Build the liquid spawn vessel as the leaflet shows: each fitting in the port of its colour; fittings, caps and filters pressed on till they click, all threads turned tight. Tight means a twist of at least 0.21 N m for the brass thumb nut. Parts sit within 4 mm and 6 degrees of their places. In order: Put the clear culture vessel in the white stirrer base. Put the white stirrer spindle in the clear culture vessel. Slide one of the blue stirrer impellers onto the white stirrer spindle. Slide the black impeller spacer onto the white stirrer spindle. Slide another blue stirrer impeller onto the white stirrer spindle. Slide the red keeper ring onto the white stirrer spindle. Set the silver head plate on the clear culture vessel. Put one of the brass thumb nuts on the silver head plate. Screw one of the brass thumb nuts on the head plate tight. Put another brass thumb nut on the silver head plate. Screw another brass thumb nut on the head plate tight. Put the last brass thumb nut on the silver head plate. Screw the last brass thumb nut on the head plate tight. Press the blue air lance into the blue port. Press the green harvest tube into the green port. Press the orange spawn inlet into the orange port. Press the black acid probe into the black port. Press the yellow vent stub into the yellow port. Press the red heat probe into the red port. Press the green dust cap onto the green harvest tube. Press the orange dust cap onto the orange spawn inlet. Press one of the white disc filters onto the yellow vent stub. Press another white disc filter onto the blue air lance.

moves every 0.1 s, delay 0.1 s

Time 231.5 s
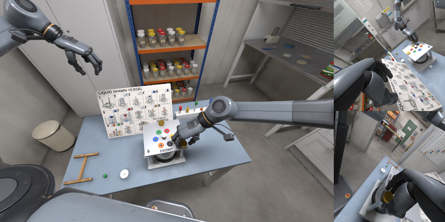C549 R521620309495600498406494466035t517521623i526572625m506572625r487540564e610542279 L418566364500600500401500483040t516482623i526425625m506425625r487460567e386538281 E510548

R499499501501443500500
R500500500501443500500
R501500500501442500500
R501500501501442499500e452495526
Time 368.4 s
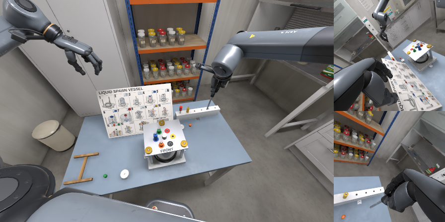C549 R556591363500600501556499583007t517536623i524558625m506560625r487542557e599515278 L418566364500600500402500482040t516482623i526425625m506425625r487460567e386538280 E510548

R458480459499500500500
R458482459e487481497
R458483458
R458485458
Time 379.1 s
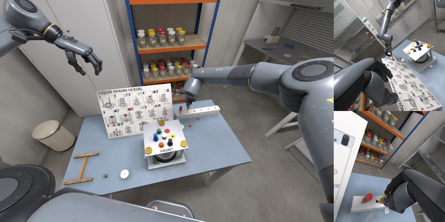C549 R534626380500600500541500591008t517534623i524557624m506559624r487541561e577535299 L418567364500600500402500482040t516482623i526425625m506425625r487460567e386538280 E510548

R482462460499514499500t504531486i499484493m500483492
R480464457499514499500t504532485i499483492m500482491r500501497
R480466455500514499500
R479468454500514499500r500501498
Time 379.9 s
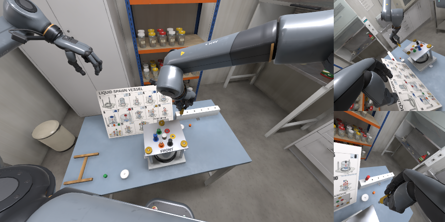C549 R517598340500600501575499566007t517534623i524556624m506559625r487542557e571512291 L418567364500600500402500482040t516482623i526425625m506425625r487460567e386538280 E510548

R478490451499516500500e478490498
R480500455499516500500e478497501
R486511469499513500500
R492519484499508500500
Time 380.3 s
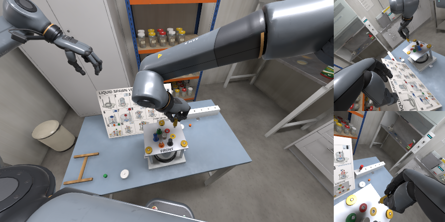C549 R509598322500600501589500546007t517534623i524556624m506559625r487542557e562509292 L418566364500600500402500482040t516482623i526425625m506425625r487460567e386538281 E510548

R497519494499504500500t503529487i499485494m500484492r500501499
R500514499t502522492i499489496m500487494
R501508500
R500506499
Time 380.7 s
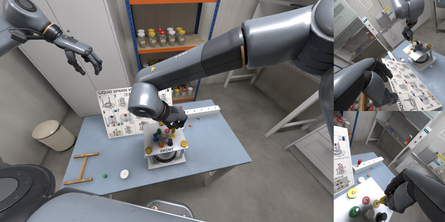C549 R508603321500600500590500544007t517534623i524557624m506559625r486543556e559513293 L418566364500600500402500482040t516482623i526425625m506425625r487460567e386538280 E510548

hold
hold
hold
R500503500499500499500
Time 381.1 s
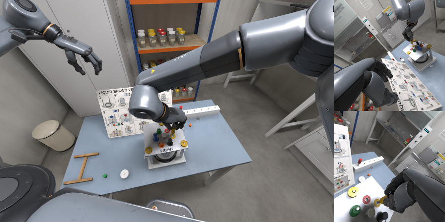C549 R508604321500600500590500544007t517534623i524556624m506559625r486543556e559513294 L418566364500600500402500482040t516482623i526425625m506425625r487460567e386538280 E510548

R500506500
R500509500500500499500
R500510501
R500509500
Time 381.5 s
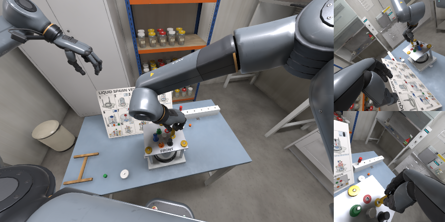C549 R508608321501600500590499544007t517534623i524556624m506559625r486543556e557515295 L418566364500600500402500482040t516482623i526425625m506425625r487460567e386538280 E510548

R500508500
hold
hold
hold
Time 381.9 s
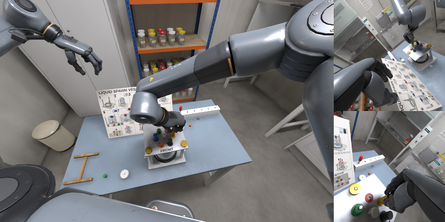C549 R508610321501600500590499544007t517534623i524556624m506559625r486543556e557516295 L418566364500600500402500482040t516482623i526425625m506425625r487460567e386538280 E510548

R500504499
R500508500
R501509500
R501509500
R500509499
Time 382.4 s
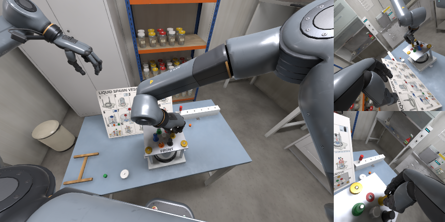C549 R508613321501600500590499544007t517534623i524556624m506559625r486543556e556518296 L418566364500600500402500482040t516482623i526425625m506425625r487460567e386538280 E510548

R500513499t502526489i499487494m500485492
R500515499t503529487i499485493m500484491
R500518499t505533484i499484493m500483492
R501518500
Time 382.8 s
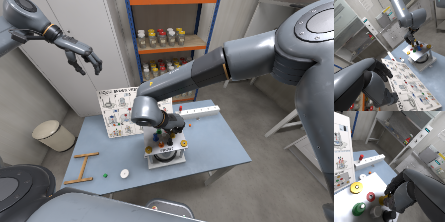C549 R508614322502600501590498544007t517535623i524556624m506560623r486543556e555519297 L418566364500600500402500482040t516482623i526425625m506425625r487460567e386538281 E510548

hold
hold
hold
R501511500
R501505500
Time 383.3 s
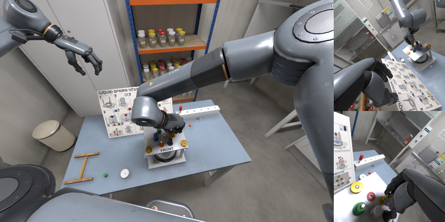C549 R508614322502600501590498544006t517535622i524556624m506560624r486543556e556519297 L418566364500600500402500482040t516482623i526425625m506425625r487460567e386538281 E510548

R501501500
R501497500
hold
hold
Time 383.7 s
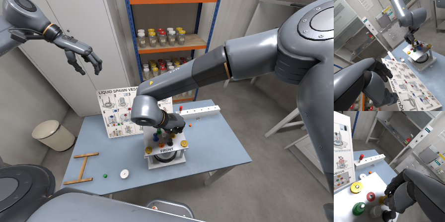C549 R508613321502600500590499544007t517535623i524556624m506560625r486543556e556518296 L418566364500600500402500482040t516482623i526425625m506425625r487460567e386538280 E510548

R501499499500499500500t503525490i499488495m500487494
R501500500500498500500t501509497i500496498m500495498
Rt500499500i500501500m500501500
Rt500499500i500501500
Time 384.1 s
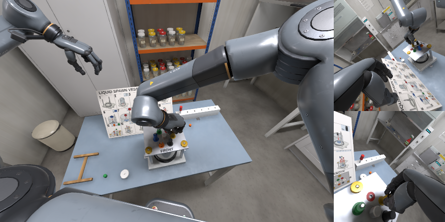C549 R508613321502600500589499546009t517533623i524557624m506560625r486543556e556518296 L418566364500600500402500482040t516482623i526425625m506425625r487460567e386538280 E510548

Rt500499500i500502500m500502500
R500499499t500499500i500502500m500502500
R500491499t500496500i501507500m500506500r500499502
R501481501t500489500i501514500m500511500r500499505
R502470507500498501500t500489500i501514500m500510500r500499505
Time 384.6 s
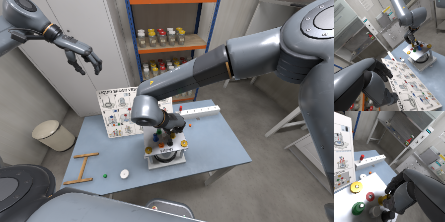C549 R508610321502600500589499546018t517529623i525563624m506565625r487542557e558516295 L418566364500600500402500482040t516482623i526425625m506425625r487460567e386538280 E510548

R504465516500496502500i501509500r500499505
R509472532500492501500i500503500r500499505e516487492
R513484548500489500500r500499505e514495496
R515498555500488500500
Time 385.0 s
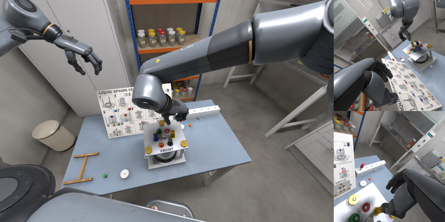C549 R511598332500600500584500554037t517520623i526574624m506574625r487541564e564511292 L418566364500600500402500482040t516482623i526425625m506425625r487460567e386538281 E510548

R515508557500488500500
R515514555501488501500
R515519553501488501500
R514524551501489500500
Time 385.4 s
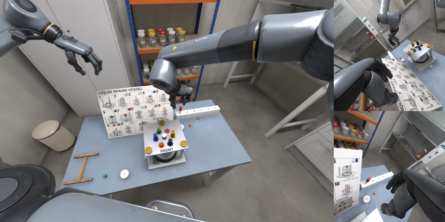C549 R517601356500600499573500568038t517519623i526574624m506574625r487540567e567519295 L418567364500600500402500482040t516482623i526425625m506425625r487460567e386538280 E510548

R513529549501489500500
R511534544501490501500
R509536537501491501500
R506532525501493500500
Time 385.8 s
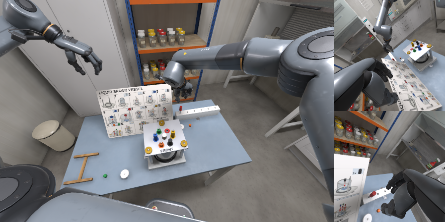C549 R523616378500600499561501580038t517519623i526574624m506574625r487540567e566532300 L418566364500600500402500482040t516482623i526425625m506425625r487460567e386538280 E510548

R503526514501495500500
R501519506501497501500
R500514502501498501500
R500509500
